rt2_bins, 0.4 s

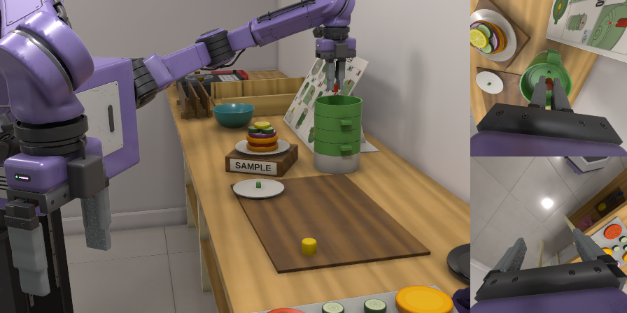R 468 -501 249, 0 0 -100, 0 100 0, 94. L 467 603 221, 0 0 -100, 81 59 0, 15. Base. Camera 867 -954 543, -39 87 -31, 92 40 -3

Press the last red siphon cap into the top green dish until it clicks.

0 128 128 128 128 128 128 0 128 128 124 128 128 128 255 128 128 128
